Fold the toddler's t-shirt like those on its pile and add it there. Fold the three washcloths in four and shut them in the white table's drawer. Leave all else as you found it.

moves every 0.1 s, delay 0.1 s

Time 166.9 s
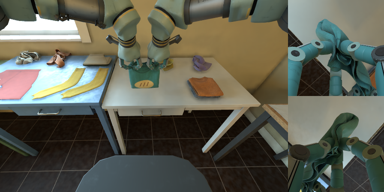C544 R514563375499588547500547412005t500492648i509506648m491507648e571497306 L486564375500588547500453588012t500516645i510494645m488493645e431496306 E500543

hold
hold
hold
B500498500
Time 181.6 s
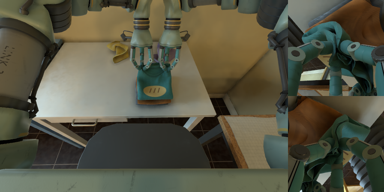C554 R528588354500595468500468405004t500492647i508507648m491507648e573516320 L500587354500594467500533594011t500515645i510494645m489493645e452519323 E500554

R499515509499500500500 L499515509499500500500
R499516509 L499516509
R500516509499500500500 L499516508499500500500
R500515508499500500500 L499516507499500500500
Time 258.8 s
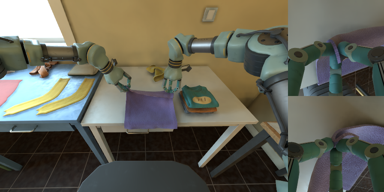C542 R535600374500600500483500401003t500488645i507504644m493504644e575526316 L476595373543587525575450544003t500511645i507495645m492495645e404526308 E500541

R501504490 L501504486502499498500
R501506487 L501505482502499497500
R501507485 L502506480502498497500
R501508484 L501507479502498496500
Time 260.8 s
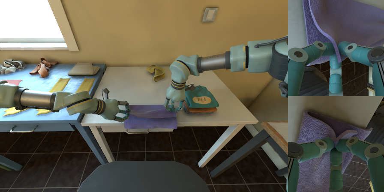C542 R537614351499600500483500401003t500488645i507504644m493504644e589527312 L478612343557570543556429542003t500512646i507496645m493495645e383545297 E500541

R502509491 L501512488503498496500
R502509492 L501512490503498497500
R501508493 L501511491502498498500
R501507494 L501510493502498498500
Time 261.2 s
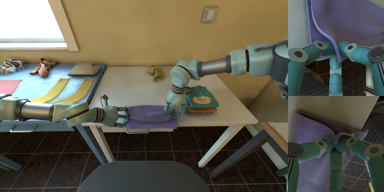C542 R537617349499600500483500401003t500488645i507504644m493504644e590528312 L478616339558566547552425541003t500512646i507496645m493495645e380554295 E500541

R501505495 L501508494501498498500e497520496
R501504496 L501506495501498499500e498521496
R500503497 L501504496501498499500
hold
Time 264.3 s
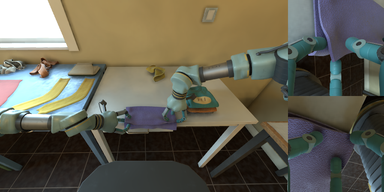C542 R537620344499600500483500401044t500471647i527515646m474515647e592529312 L478619336558564550549423542034t500525647i522488647m479488647e377565291 E500541

R500492497 L495496496
R500488497 L494496495
R500485498 L493495494
R500483498 L493495493t500506500i505497500m495497500
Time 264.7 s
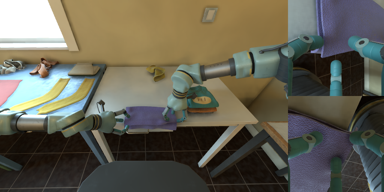C542 R537618343499600500483500401044t500470647i526515646m474515647e592528311 L476618335558564550549423542040t500528647i524486647m476486647e375565289 E500541

R500482498 L493494492
R498482499 L495494492500498501500
R496483501500499500500 L498493491499493501500
R493485503500498499500 L501492492499489501500i501500499m499499499e505521502
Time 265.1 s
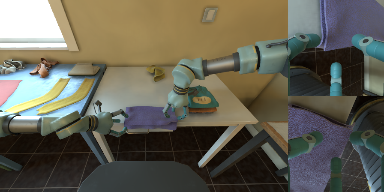C542 R537612343499600500483500401044t500470647i526515646m474515647e593525310 L473616333557565550549424542051t500534647i529483647m471484647e373564287 E500541

R492488504 L505493493499489501500e509545500
R492491503500498500500 L502495494499491501500e510564491
R493493503 L498497495498493501500e509562487
R493494503501498500500 Le507547487
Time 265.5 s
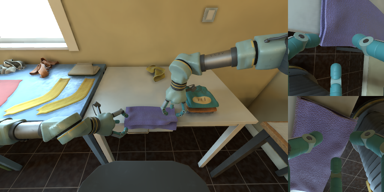C542 R534608344500600500485500401044t500470647i526515646m474515647e590522310 L474615331550566556544425549052t500534647i529483646m471483646e375575286 E500541

R493494503 L497498498e507532490
R495495502500499500500 L499498499500499500500e506518495
R497497501
hold
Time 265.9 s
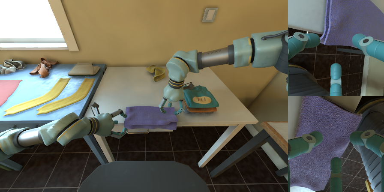C542 R532607346500600500487500401044t500470647i526515646m474515647e588521311 L473614330549567556543426551052t500534647i530483646m470483646e378588282 E500541

L501499499
R501499499
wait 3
R502499499
hold
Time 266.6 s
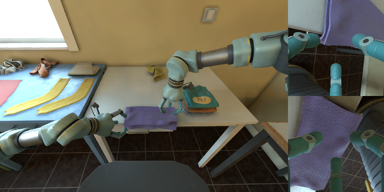C542 R532607346500600500487500401044t500470647i526515646m474515647e587522311 L473614330549567556543426551052t500534647i530483646m470483646e378589282 E500541

hold
hold
R502499498502500501500
R504501496503501503500
R507503494504502505500
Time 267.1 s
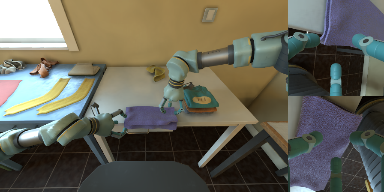C542 R532607346500600500487500401044t500470647i526515646m474515647e588522311 L473614330549567556543426551052t500534647i530483646m470483646e378589282 E500541

R510505491505503506500
R513506489507504508500
R515507487508505509500
R515508487509505510500
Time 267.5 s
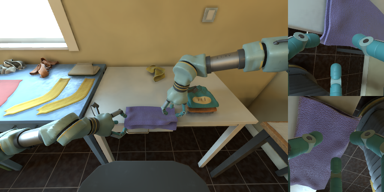C542 R535609344493600506484505401044t500470647i526515646m474515647e596523308 L473614330549567556543426551052t500534647i530483646m470483646e378589282 E500541

R514509487509505510500
R512509489509505510500
R509509491509505510500
R506509494507503508500
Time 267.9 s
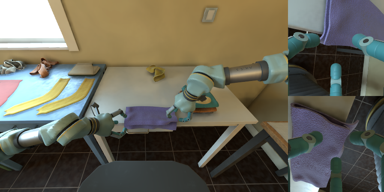C542 R539612341482597517477513404044t500470647i526515646m474515647e609528302 L473614331548567556543426551052t500534647i530483646m470483646e378589283 E500541

R503509496504502505500
R501509499502501502500e503507500
R499509501e498505504
R498510502e497504505
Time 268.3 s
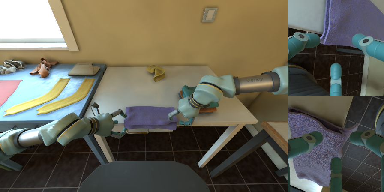C542 R541615340476594524473517405044t500470647i526515646m474515647e614533299 L473614331548567556543426551052t500534647i530483646m470483646e378589283 E500541

R498510502
R499509501
R499508501
R499506501
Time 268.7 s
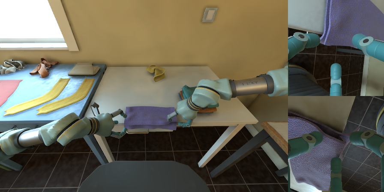C542 R540619341476594524473517405044t500470647i526515646m474515647e613534301 L473614331548567556543426551052t500534647i530483646m470483646e378589283 E500541

R499504500
R500501500
hold
Rm500499499
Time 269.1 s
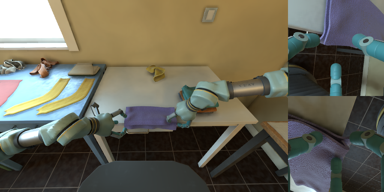C542 R540621341476594524473517405044t500470647i526515646m474516647e613536302 L473614331548567556543426551052t500534647i530483646m470483646e378589283 E500541

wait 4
R499499499
hold
Rm500500501
hold
hold
hold
Rt500502500i499499500m502498500
Rt500503499i497498499m504498499
Rt500507498i493496498m508495497
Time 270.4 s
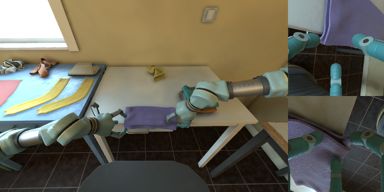C542 R540621341476594524473517405043t500471647i525515646m474515647e613536302 L473614331548567556543426551052t500534647i530483646m470483646e378589283 E500541

Rt500508497i491495497m510495496
Rt500506498
Rt500504499i495497499m505497499
Rt500503500
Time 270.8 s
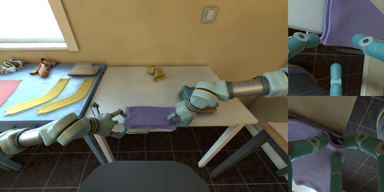C542 R540621341476594524473517405025t500479644i517510644m483510643e613536302 L473614331548567556543426551052t500534647i530483646m470483646e378589283 E500541

R500498499i498498500m502498500
Rt500503500i497498499m503498499
hold
Rt500503500m503499500
Ri498499500m503499500
R500498499i497499500
Rt500503500i497498500m504498499
Rt500503499i497498499
R500498499t500503499i497498499m504498499
Rt500503499i496498499
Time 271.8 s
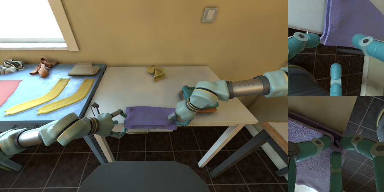C542 R540620341476594524473517405014t500485645i513508644m488507644e613536302 L473614331548567556543426551052t500534647i530483646m470483646e378589283 E500541

R499498500
Rt500503499m503498499
Rt500503499i497497499m504498499
R500499499t500504499
Ri497497499
Ri496497498
Rt500504498m504498498
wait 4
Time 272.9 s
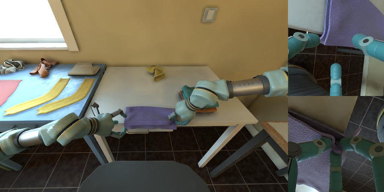C542 R540620341476594524473517405010t500486645i511508644m490505644e613535302 L473614331548567556543426551052t500534647i530483646m470483646e378589283 E500541

R500498499501500501500
R500496499
R500493499502500502500
R501491499502500502500t500504499
R501489500503500503500
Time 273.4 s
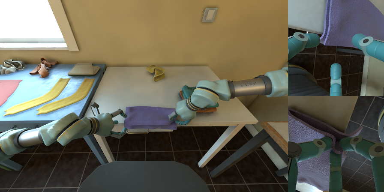C542 R539619342475593525472518406010t500486645i511508644m490505644e613535301 L473614331548567556543426551052t500534647i530483646m470483646e378589283 E500541

R501488500503500503500
R500487499503500503500i496496498
R500489499502500502500t500504498
R500491499502500502500m503499499
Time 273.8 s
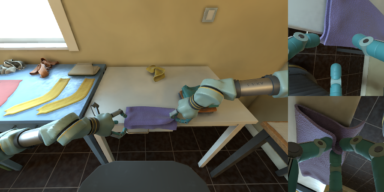C542 R540615342471591528472520406009t500487645i511508644m491505644e616535299 L473614331548567556543426551052t500534647i530483646m470483646e378589283 E500541

R500493499
hold
hold
hold
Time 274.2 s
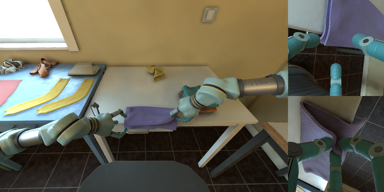C542 R540613342470591530471521407009t500487645i511508644m491504644e617535297 L473614331548567556543426551052t500534647i530483646m470483646e378589283 E500541

hold
Rt500500499i500499500m499502500
Rt500491501i508503502m491506502
Rt500486501i513506502m486509502
Rt500487501i513506502m487508502
Ri508504501
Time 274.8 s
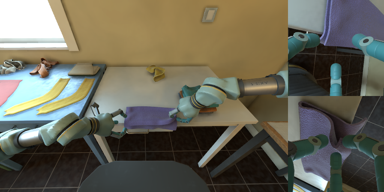C542 R540613342470591530471521407029t500477646i519511646m482511646e617535297 L473614331548567556543426551052t500534647i530483646m470483646e378589283 E500541

hold
hold
hold
hold
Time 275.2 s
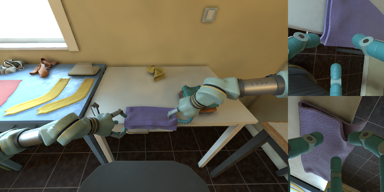C542 R540613342470591530471521407042t500471646i525514647m475514646e617535297 L473614331548567556543426551052t500534647i530483646m470483646e378589283 E500541

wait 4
Rt500498500i502501500m498501500
hold
R500498499t500499500
R501498498
R501498497
R502498496
R502498496
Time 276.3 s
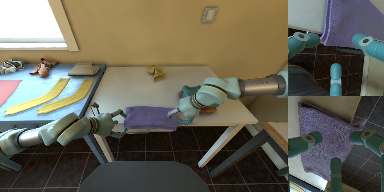C542 R540613341470591530471521407044t500470646i526515647m474515646e618535297 L473614331548567556543426551052t500534647i530483646m470483646e378589283 E500541

R502497497
R501497497
R501497498
R500496498499499499500
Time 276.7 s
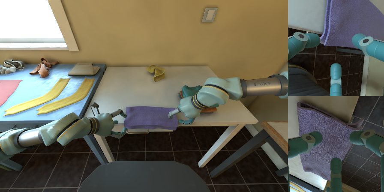C542 R540613341470591530471521407044t500470646i526515647m474515646e618534296 L473614331548567556543426551052t500534647i530483646m470483646e378589283 E500541

R498494499497498496500
R495490501494497492500e479480513
R492485502492496489500e471474517
R490482503491496489500e468472517
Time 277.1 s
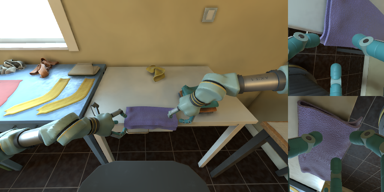C542 R540611341474593525475518405044t500470646i526515647m474515646e616532298 L473614331548567556543426551052t500534647i530483646m470483646e378589283 E500541

R490481502492496490500
R492483501493496491500
R494487500495497493500
R496491500496498496500
